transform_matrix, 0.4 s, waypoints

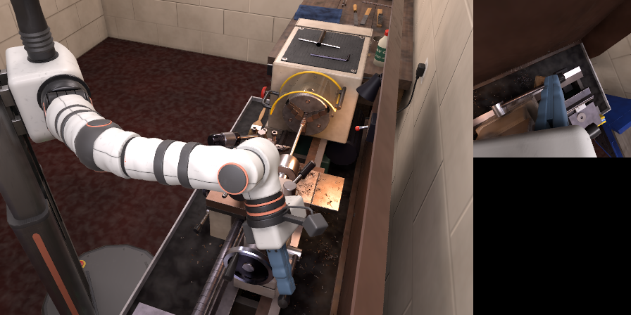R 312 -706 306, 2 -57 -82, -78 -53 34, 0. Camera 80 -978 873, 34 68 -65, 90 -44 2
matrix: 0.627 -0.779 0.021 0.312 -0.633 -0.525 -0.568 -0.706 0.454 0.343 -0.823 0.306; gripper: 0.000

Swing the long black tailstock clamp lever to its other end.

matrix: 0.626 -0.779 0.028 0.325 -0.635 -0.530 -0.562 -0.673 0.453 0.334 -0.827 0.350
